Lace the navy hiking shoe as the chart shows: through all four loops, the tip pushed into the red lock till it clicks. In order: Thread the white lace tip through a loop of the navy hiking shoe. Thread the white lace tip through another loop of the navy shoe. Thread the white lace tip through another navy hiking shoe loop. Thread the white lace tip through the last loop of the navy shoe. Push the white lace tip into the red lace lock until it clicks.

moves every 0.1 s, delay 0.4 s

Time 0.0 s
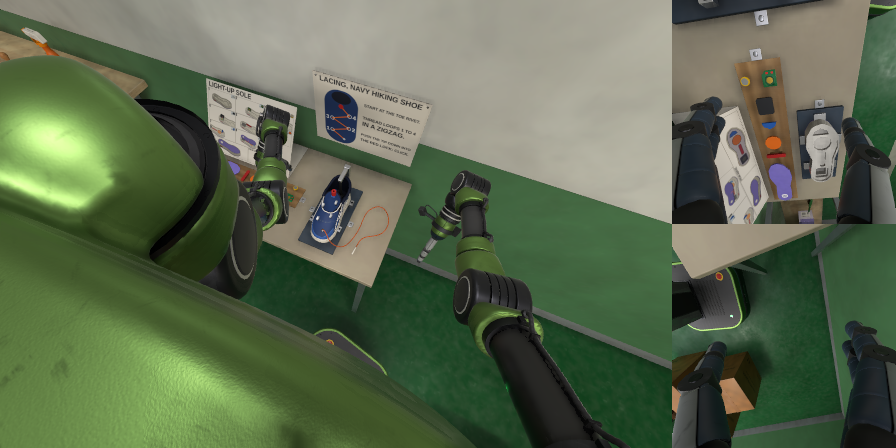C563 R577709342500600500560500580126t500425646i512574647m488574647e567627276 L442710404500600500440500420126t500575645i512426647m488426647e458637333 E537562

R500499498 L500499498
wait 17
R501499497501500500500t500501500i500499500m500499500 L500498498t500499500i500501500m500501500
R504502496503500501500t500509500i500491500m500491500 L500497496502500497500t500491500i500509500m500509500
R510506494506500503500t500512500i500488500m500488500 L499496492504501494500t500488500i500512500m500512500
R518511490512499505500t500511499i500489499m500489499 L498495487507501489500t500489500i500511500m500511500
R525515485517498507500t500510499i500490499m500490499 L497493481509502485500t500489500i500511500m500511500
R530515480521498507500t500511500i500489500m500489500 L497491478511502481500t500489500i500511500m500511500
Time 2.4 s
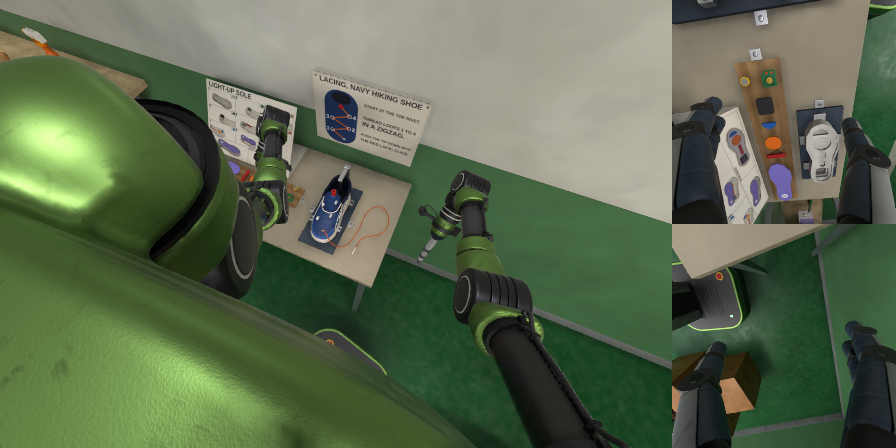C563 R577709342500600500560500580126t500426646i512573647m488573647e567628275 L442710404500600500440500420126t500574646i512427647m488427647e458637333 E537562

R531513477523497506500t500512500i500488500m500488500 L496490476512503480500t500489500i500511500m500511500
R530509474524497505500t500512500i500488499m500488499 L496491476513503479500t500489500i500511500m500511500
R528505471524497503500t500512495i500488494m500488494 L495492477513503479500t500489500i500511500m500511500
R526500468524497501500t500512490i500487489m500487489 L496493477512503478500t500489500i500511500m500511500
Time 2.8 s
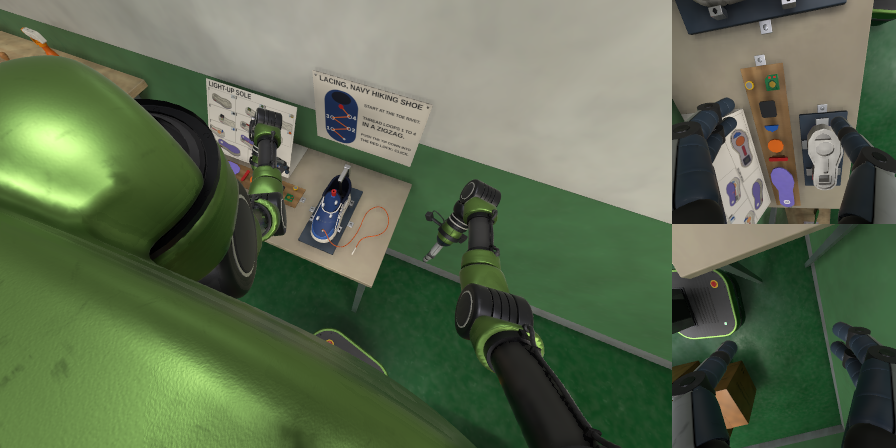C563 R583714340494599514559492580099t500441645i512557646m488557646e570637264 L441708400513599508440514421099t500559646i512442647m488442647e455644322 E537562

R523495466525496499500t500513485i500487486m500487486 L496492477512503479500t500489500i500511500m500511500
R520490463525496498500t500512489i500489490m500489490 L496492477512502479500t500489500i500512500m500512500
R517485460524496496500t500511493i500490494m500490494 L496492477513502479500t500488500i500512500m500512500
R513480458524496494500t500510498i500491498m500491498 L496492477513502478500t500488500i500512500m500512500
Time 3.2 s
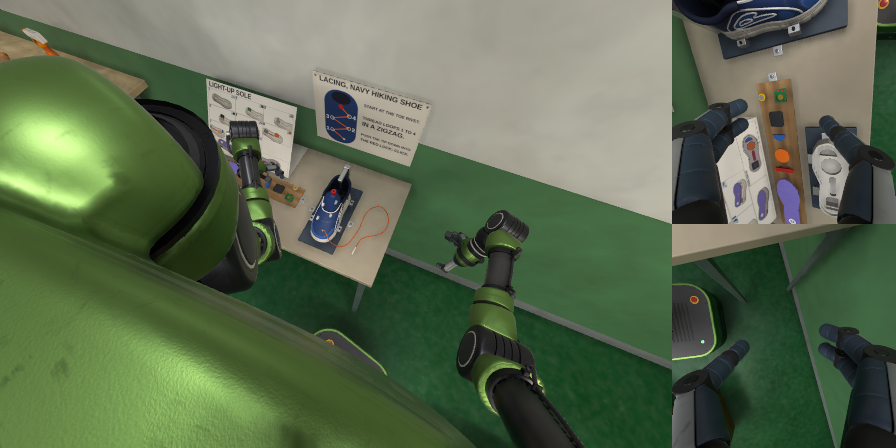C563 R593716333487591540557473578068t500457643i512541643m488541643e570648246 L440705394537590521444540427072t500545646i512456647m488456647e452650310 E537562

R510476457523495492500t500511499i500489499m500489499 L497493477513503478500t500487500i500513500m500513500
R506472457522495491500t500503499i500498500m500498500 L496493478512503479500t500487500i500513500m500513500
R503470459520496490500t500509496i500494498m500494498 L496493479512503480500t500496499i500503499m500503499
R501474465516497491500t500501500i500499500m500499500 L497494481510502483500t500487495i500510497m500510497
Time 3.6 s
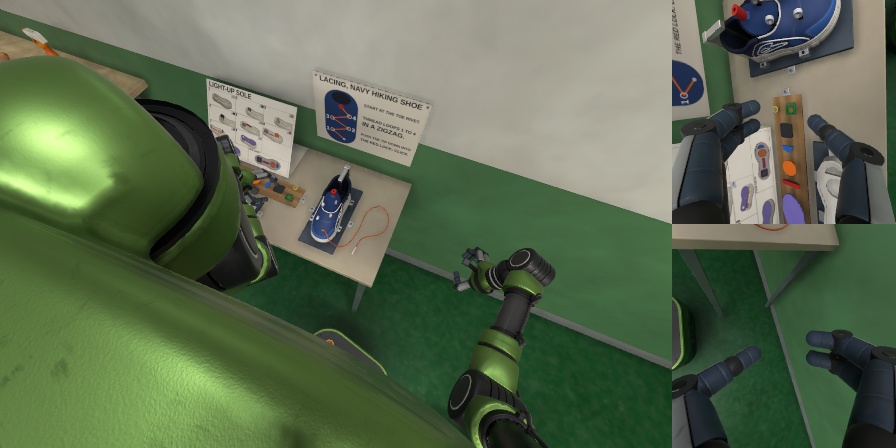C563 R600712319487574566552448568035t500473630i512525631m488525631e563654227 L439702386561572533457565438041t500530646i512471647m488471647e450653301 E537562

R499480474512498493500t500508497i500494498m500494498 L498495485508502486500t500497499i500502499m500502499
R500488485t500500502i500498501m500498501 L499497490505501491500t500488496i500510497m500510497
R500495493t500504499i500497499m500497499 Lt500483493i500514495m500514495
Rt500498502i500501501m500501501 Lt500502501i500499501m500499501
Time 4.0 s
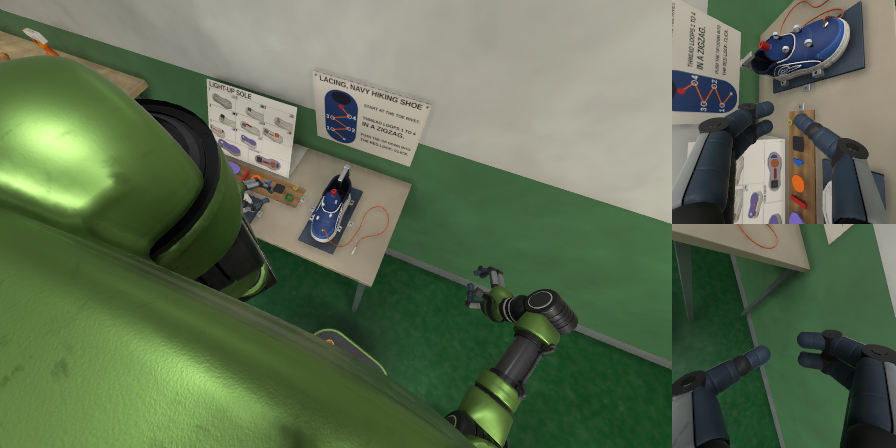C563 R602702306490557582542428555020t500482628i512519630m488519630e552657212 L439700379577550539473582449019t500518645i512482646m488482646e449654296 E537562

Ri500500501m500500501 Lt500498500i500503500m500503500
Lt500511506i500493504m500493504
Lt500507503
hold
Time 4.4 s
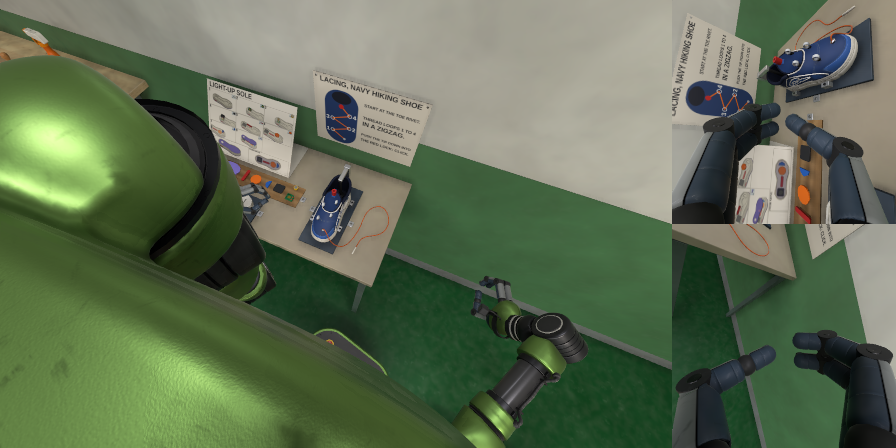C563 R602699303491553585539424552015t500484628i512516629m488516629e548657209 L439699377581542540479586453000t500504640i512493643m488493643e449654295 E537562

hold
R500499498 L500499498
hold
hold
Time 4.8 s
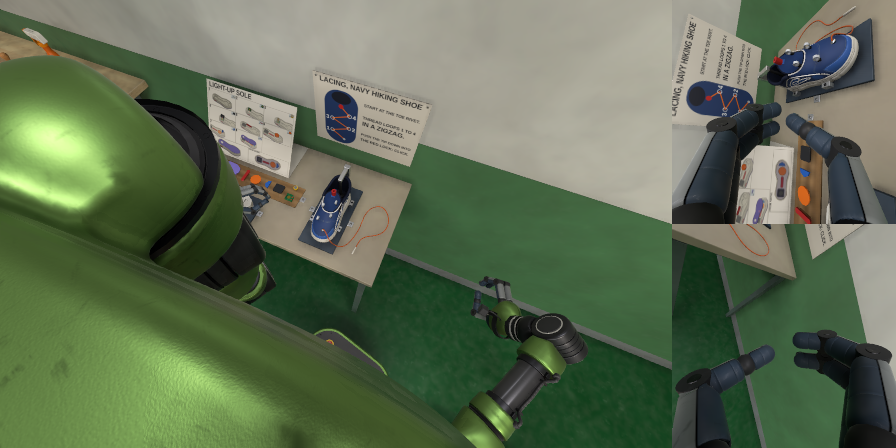C563 R602699303491553585539424552018t500482629i512517631m488517631e548657209 L439699377581542540479586453009t500514645i512487646m488487646e449654294 E537562

R500499498 L500498498
hold
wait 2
L501500498
L502500498 B500501500
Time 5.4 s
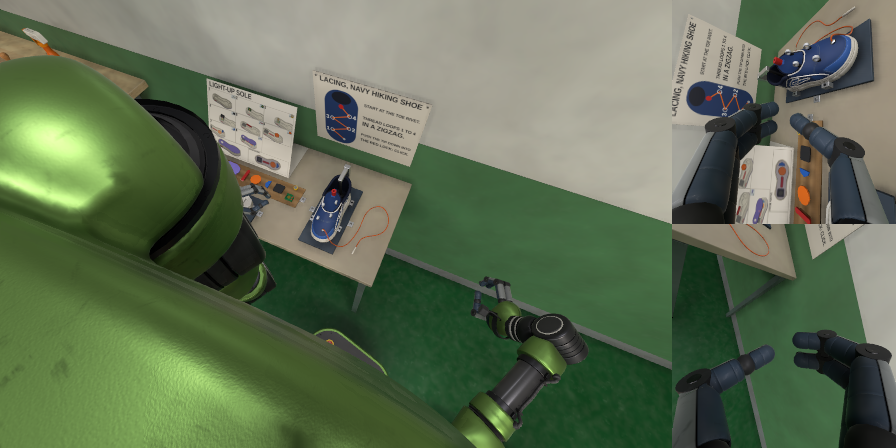C563 R602699303491553585539424552018t500482629i512517631m488517631e548657209 L439699377581542540479586453012t500515645i512486647m488486647e449654294 E537562

L503499498 B499502501
L504499498 B499503501
L505499498 B499503502
L507499498 B499504502
L509499498500501500500 B498505502
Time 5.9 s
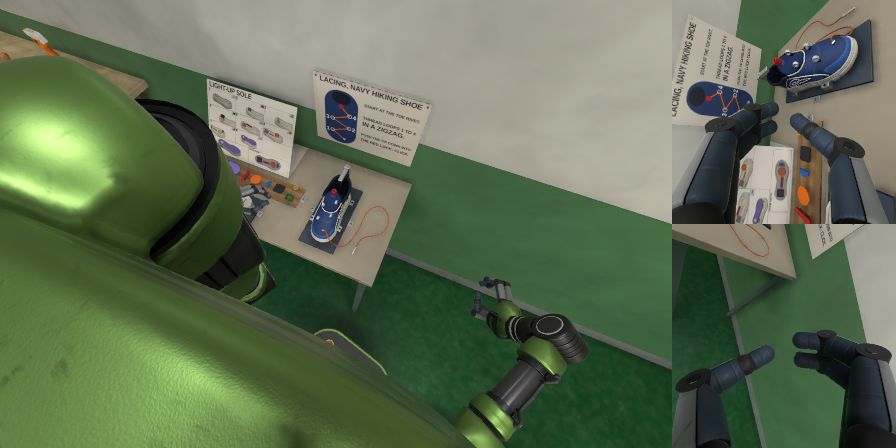C563 R602699303491553585539424552018t500482629i512517631m488517631e548657209 L439699377581542540479586453012t500515645i512486647m488486647e449654294 E537562

L511499497 B498507503
L512499497 B498507503
L514500497501501500500 B498508504
L516500497 B498509504
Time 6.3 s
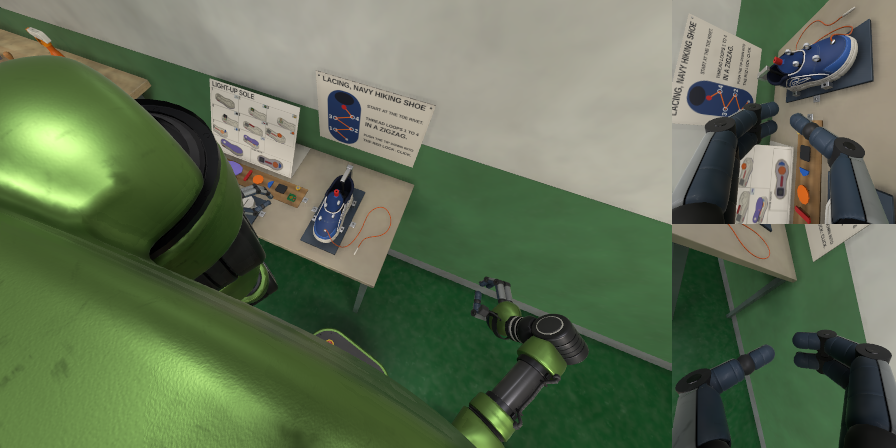C563 R602699303491553585539424552018t500482629i512517631m488517631e548657209 L442699376581542540478586453012t500515645i512486647m488486647e451655293 E537562

L517499496500501500500 B497510504
L518499496500501500500 B497510504
L519499495 B497510505
L520499495500502500500 B497511506
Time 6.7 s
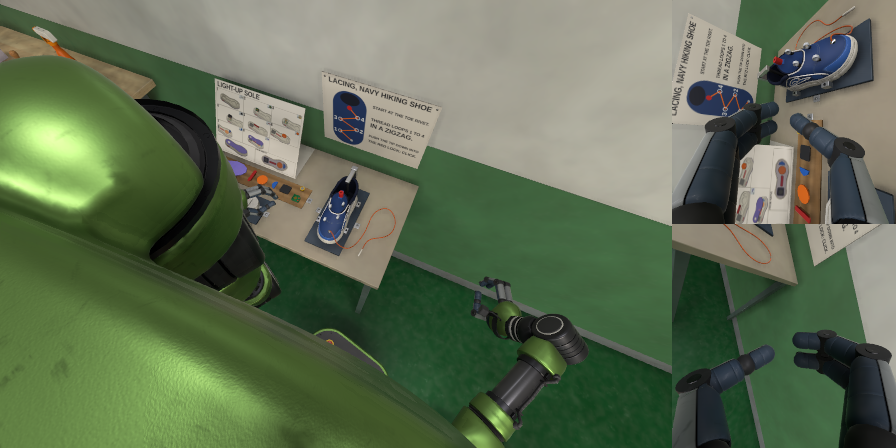C563 R602699303491553585539424552018t500482629i512517631m488517631e548657209 L446699376582542539478586454012t500515645i512486647m488486647e453655291 E537562

L522499496 B496512506
L523500495500502499500 B496513506
L524500495 B496514506
L524499494501502499500 B496514506
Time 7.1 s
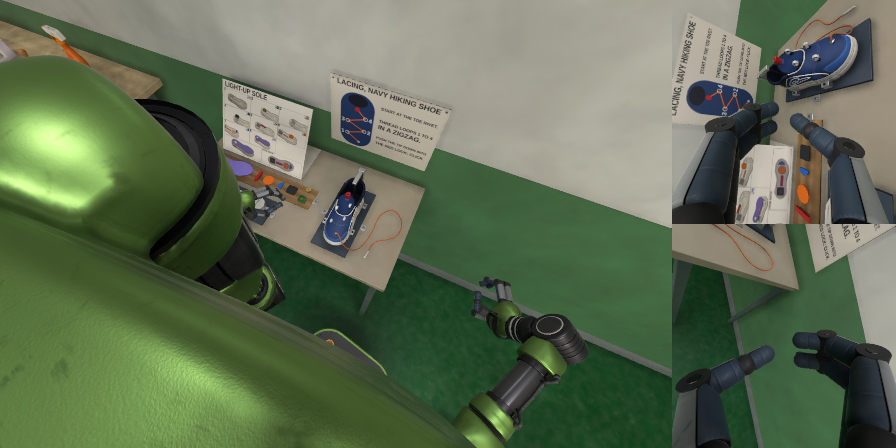C563 R602699303491553585539424552018t500482629i512517631m488517631e548657209 L453699375582543538477586454012t500515645i512486647m488486647e455656288 E537562

L526499494 B496514506
L527499493500502500500 B495515507
L528499493 B495516507
L528499493500502500500 B495516507
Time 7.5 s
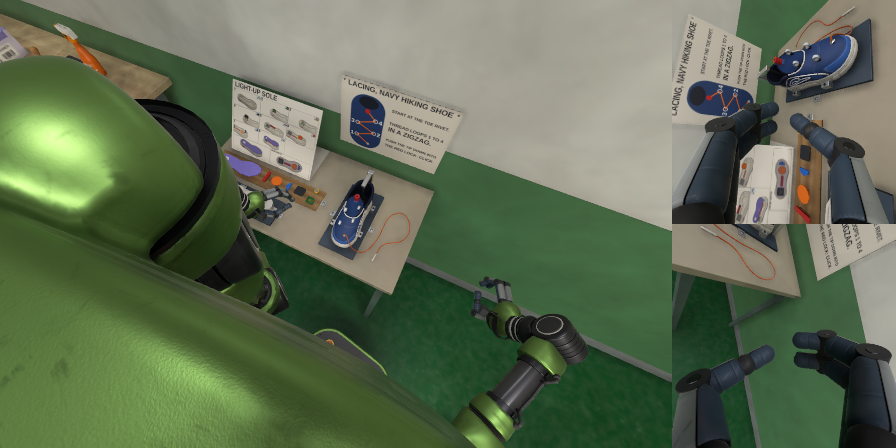C563 R602699303491553585539424552018t500482629i512517631m488517631e549657208 L462699373583542536477586454012t500515645i512486647m488486647e459656284 E537562

L528499493 B496516507
L529500493500502500500 B495516507
L530500493500502500500 B495516507
L530499492 B495517508
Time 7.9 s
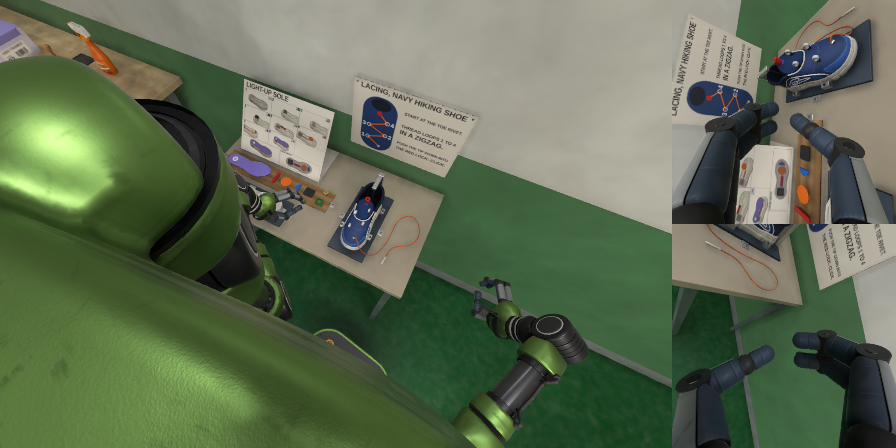C563 R602699303491553585539424552018t500482629i512517631m488517631e549657208 L471699371584542535475586455012t500515645i512486647m488486647e462657280 E537562

L530499491501502500500 B495517508
L529499491500502499500 B495517508
L530499491500502499500 B495517507
L530499492500502500500 B495517507
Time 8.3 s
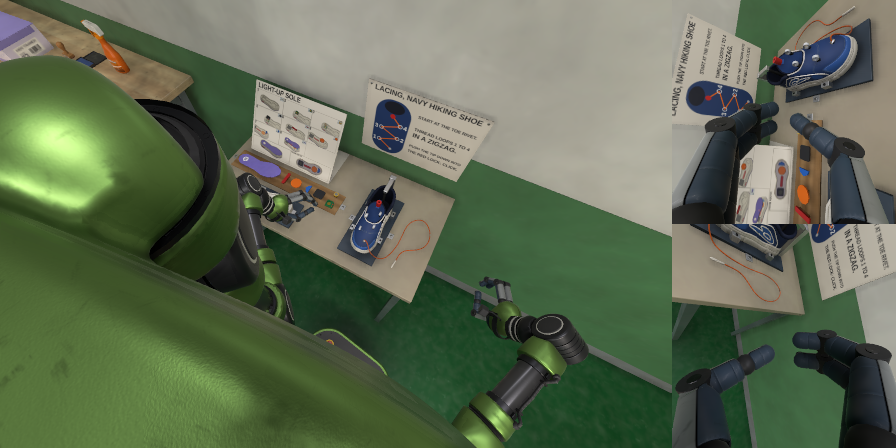C563 R602699303491553585539424552018t500482629i512517631m488517631e548657209 L480699369584543533474586455012t500515645i512486647m488486647e462657276 E537562

L530500492500502500500 B495517508
L530500491500502500500 B495516508
L529500490500502499500 B495516508
L529499490500502500500 B495516507
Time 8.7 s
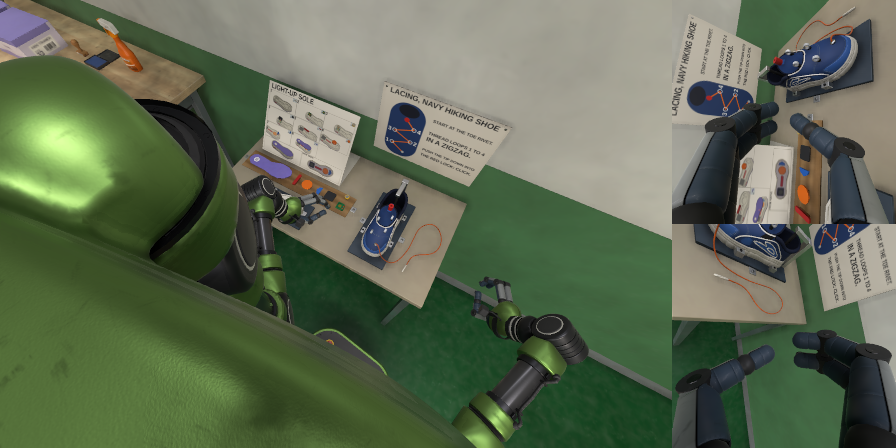C563 R602699303491553585539424552018t500482629i512517631m488517631e548657209 L491699367585542531474586456012t500515645i512486647m488486647e463657272 E537562

L529499491501502500500 B495517507
L528499491501502500500 B495516507
L527499491500502499500 B496515507
L526499491500502499500 B496515507
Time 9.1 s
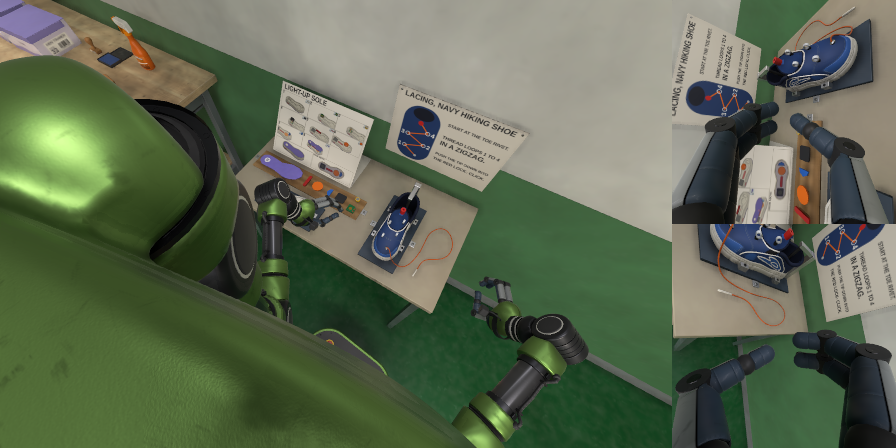C563 R602699303491553585539424552018t500482629i512517631m488517631e548657209 L501699364586543529473586456012t500515645i512486647m488486647e462656269 E537562

L526499491500502500500 B496515507
L525499491500502500500 B496514506
L523499491 B496513506
L523499491 B496513506
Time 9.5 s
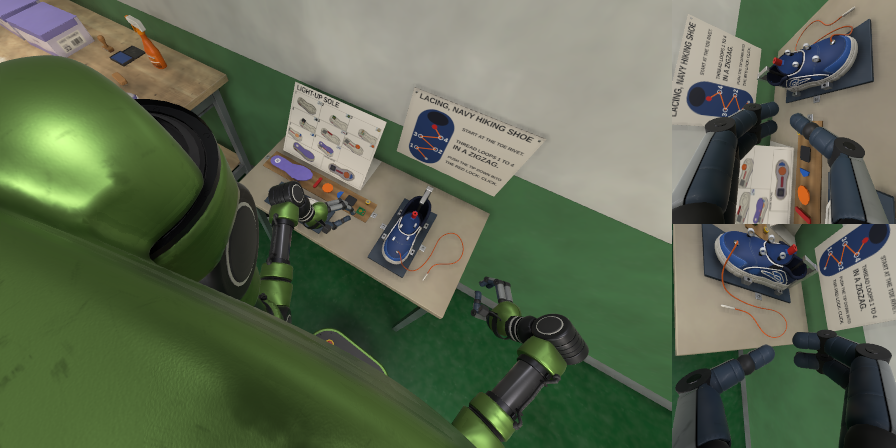C563 R602699303491553585539424552018t500482629i512517631m488517631e548657209 L511699361586542527472586457012t500515645i512486647m488486647e462656268 E537562

L522499491500501500500 B496513506
L521499492500502500500 B496512505
L519500493 B497511505
L518500493500502499500 B497510505
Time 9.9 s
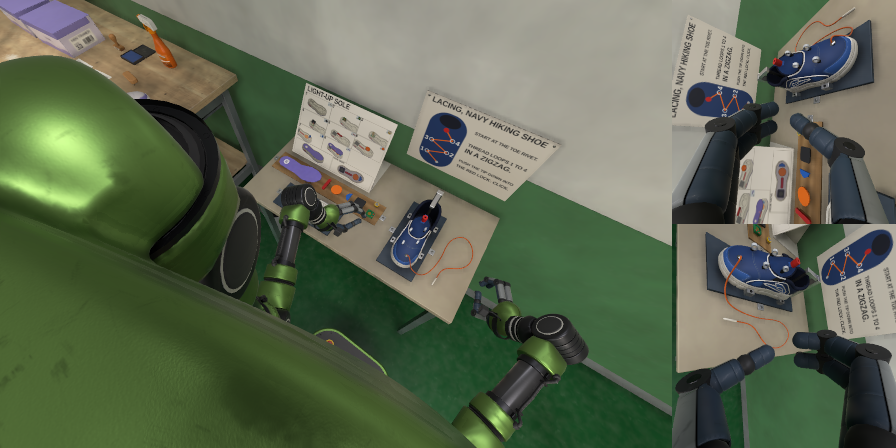C563 R602699303491553585539424552018t500482629i512517631m488517631e548657209 L519699359587543526471586457012t500515645i512486647m488486647e460656267 E537562

R500500499 L517500493 B497510504
L516499493 B497509504
L514499493501501500500 B498508504
L512499494 B498507503
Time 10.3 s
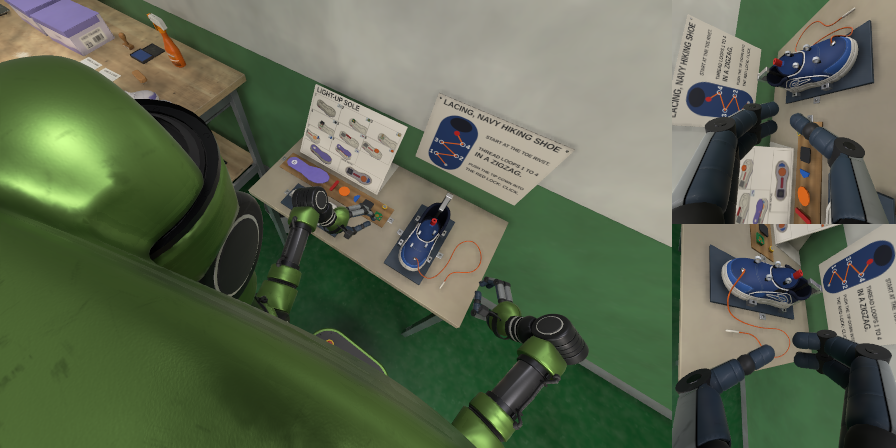C563 R602699303491553585539424552018t500482629i512517631m488517631e548657208 L527699356587542524470586458012t500515645i512486647m488486647e460656267 E537562

L511499495500501500500 B498507503
L510499496 B498506503
L508499496 B499505502
L507499497 B499504501
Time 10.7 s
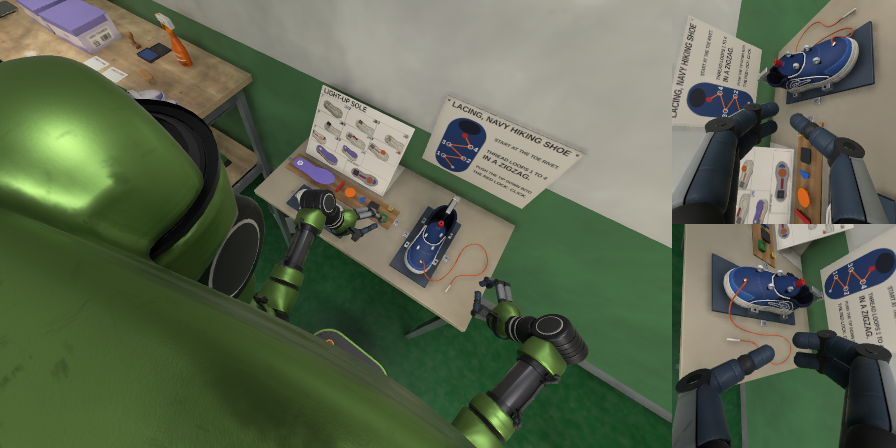C563 R602699303491553585539424552018t500482629i512517631m488517631e548657209 L531699354588542523470586459012t500515645i512486647m488486647e459656267 E537562

L505499497 B499503501
L504499497500501500500
hold
hold
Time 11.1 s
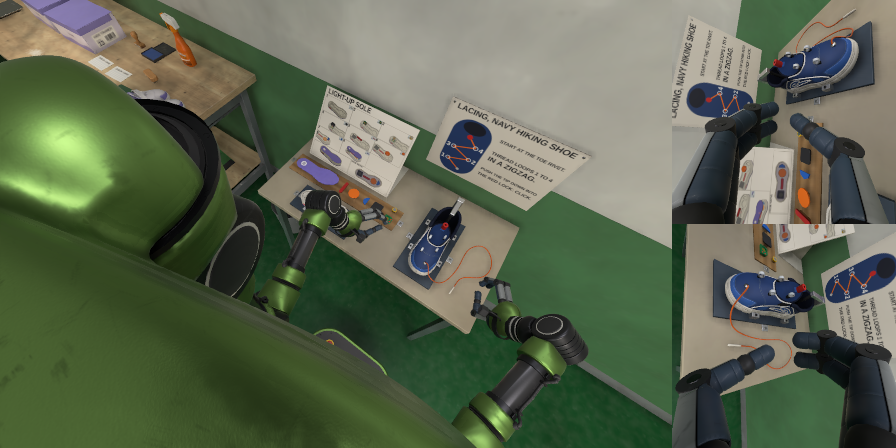C563 R602699303491553585539424552018t500482629i512517631m488517631e548657209 L535699353588542523470586458012t500515645i512486647m488486647e458656268 E537562

hold
L500500500
hold
hold
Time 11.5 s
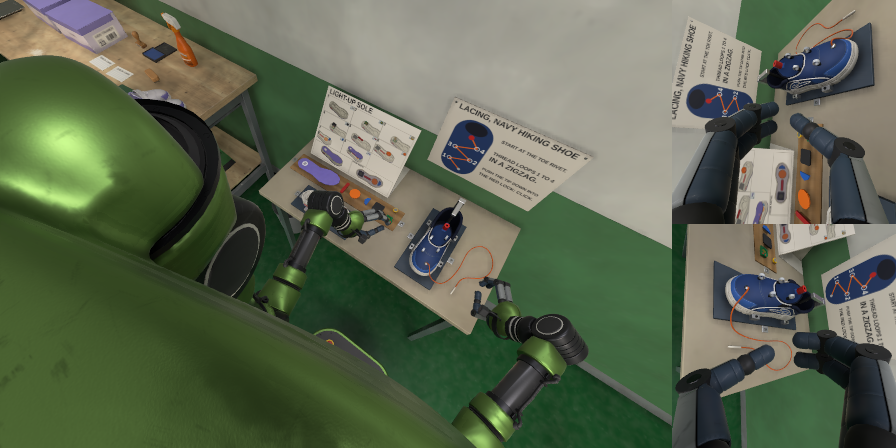C563 R602699303491553585539424552018t500482629i512517631m488517631e548657209 L536699353588542522469586459012t500515645i512486647m488486647e458656268 E537562

hold
E493500
E472498
E439497
E406495
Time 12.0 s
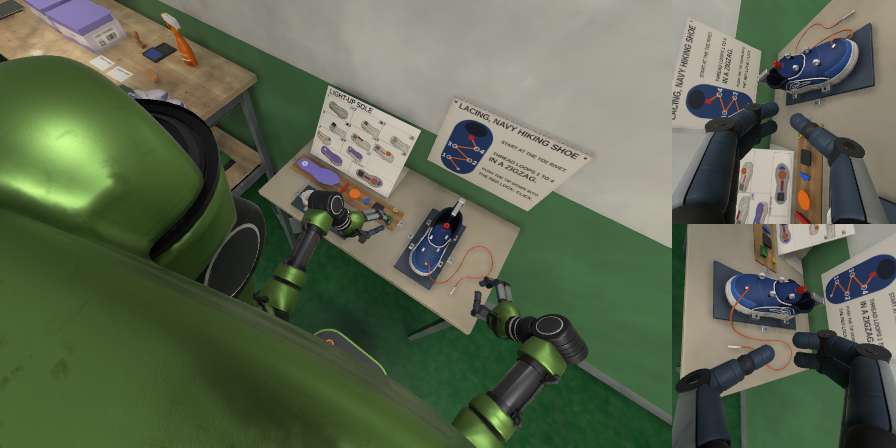C563 R602699303491553585539424552018t500482629i512517631m488517631e548657209 L536699353588542522469586458012t500515645i512486647m488486647e458656268 E537562

E382494
E374493
E385494
E412495
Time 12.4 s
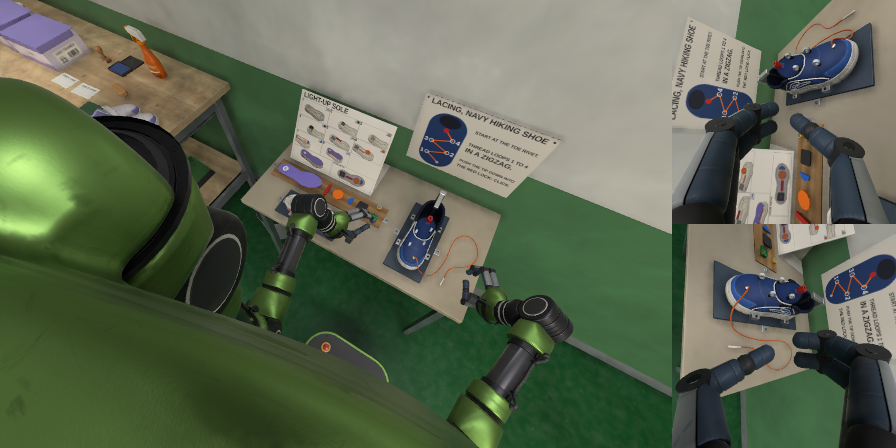C562 R586699322474553581528424558018t500482629i512517631m488517631e552657219 L511699358582542539478586453012t500515645i512486647m488486647e452656260 E525562

hold
hold
hold
hold
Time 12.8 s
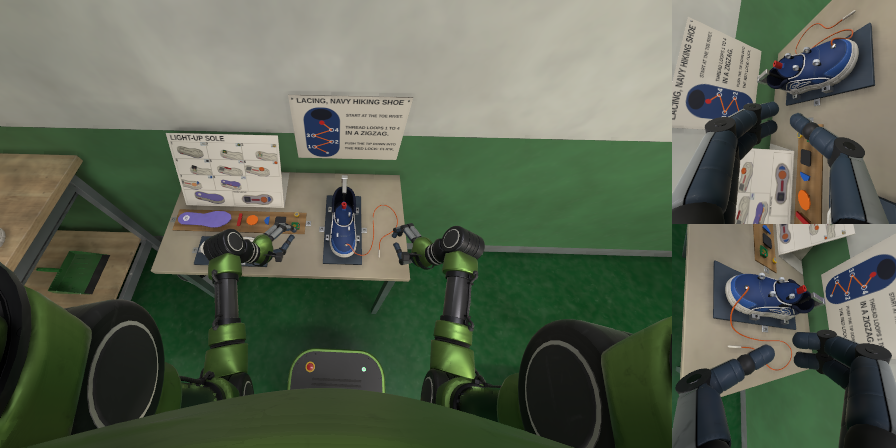C561 R534699352439553559496424564018t500482629i512517631m488517631e553657245 L451699348553542573503586448012t500515645i512486647m488486647e446657234 E497560

hold
hold
hold
R501501502499503500500
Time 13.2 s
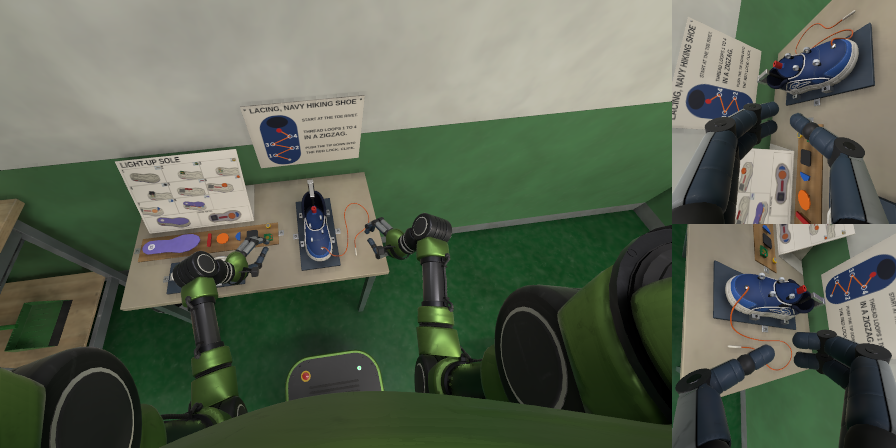C560 R524699355434553554491424564018t500482629i512517631m488517631e552657250 L442699344547542578507586449012t500515645i512486647m488486647e446657229 E492560

R501503505498506501500
R502506510496511501500
R503509514494516502500
R504511516492520503500
R504513516491521503500
R504513516491522503500
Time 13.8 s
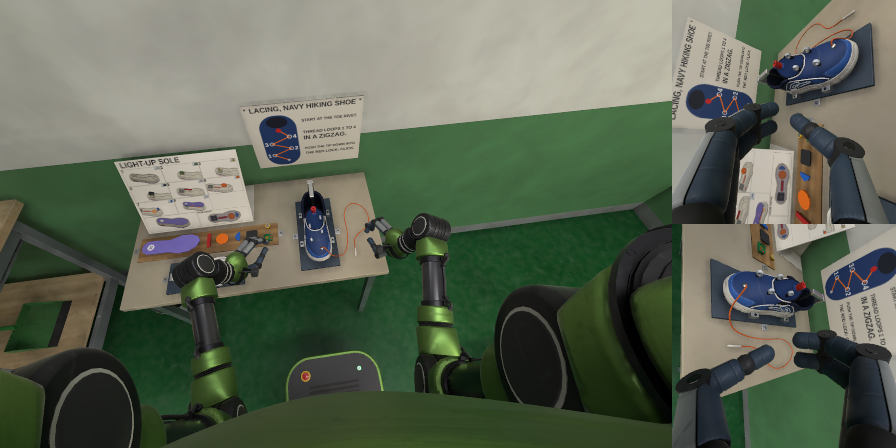C560 R525700357437553557496425566018t500482629i512517631m488517631e552657251 L442699344547542578507586449012t500515645i512486647m488486647e446657229 E492560

R504513515490522503500
R505513514490522503500
R505514512490522503500
R505514510490522504500
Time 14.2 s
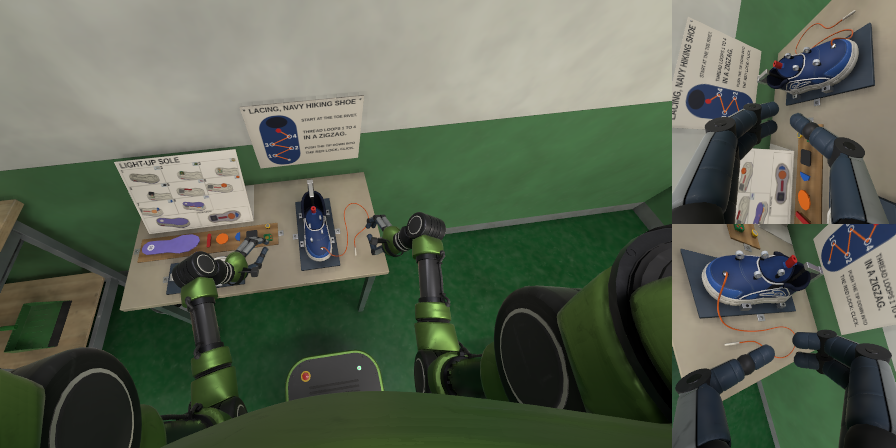C560 R526705363450558564514432572018t500482629i512517631m488517631e552657253 L442699344547542578507586449012t500515645i512486647m488486647e446657229 E492560

R504514509491521504500
R504514508490521504500
R503514507490521504500
R503514505490521504500
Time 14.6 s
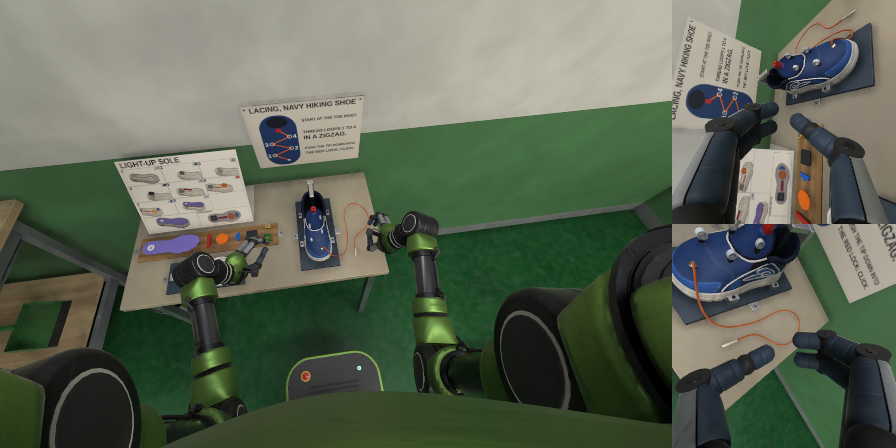C560 R528710367465564568536442573018t500482629i512517631m488517631e552657256 L442699344547542578507586449012t500515645i512486647m488486647e446657229 E492560

R503514504490521504500
R502514502489521504500
R501514501489521504500
R500514500489521505500
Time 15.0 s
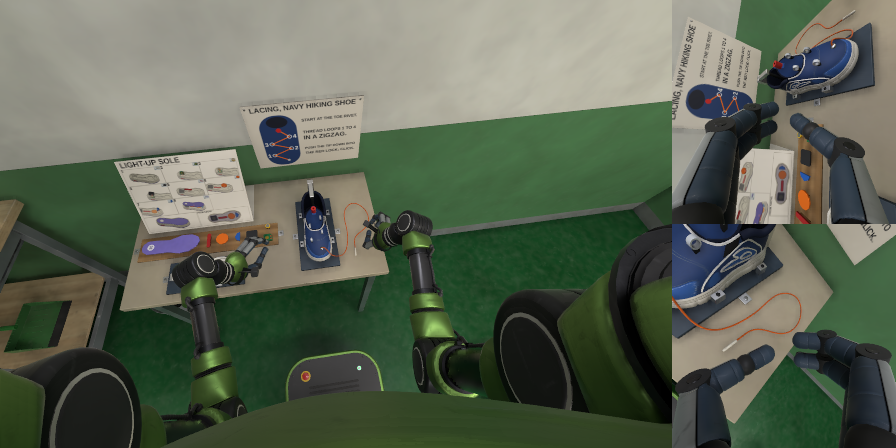C560 R530715370479571567556453568018t500482629i512517631m488517631e552657259 L442699344547542578507586449012t500515645i512486647m488486647e446657229 E492560

R500514499489521505500
R499513498489521505500
R498513496489520505500
R497513495489520505500
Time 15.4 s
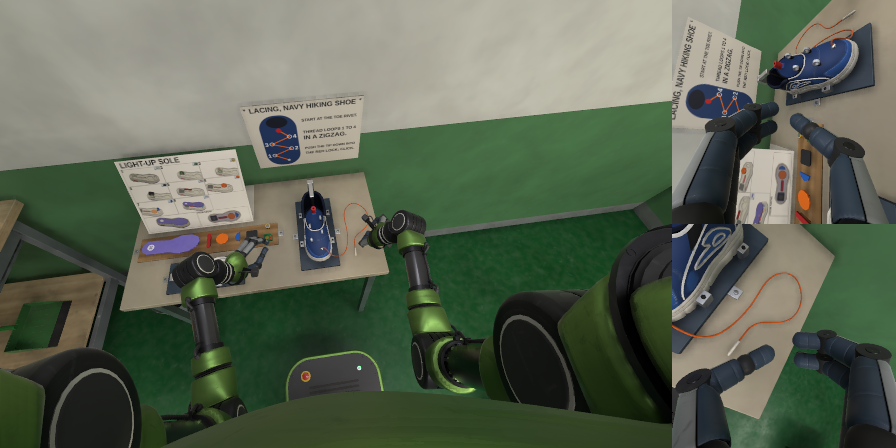C560 R530721371493580560576465555018t500482629i512517631m488517631e552657261 L442699344547542578507586449012t500515645i512486647m488486647e446657229 E492560

R496513494488520505500
R495512494488520505500
R494512493488520505500
R493512492488520505500
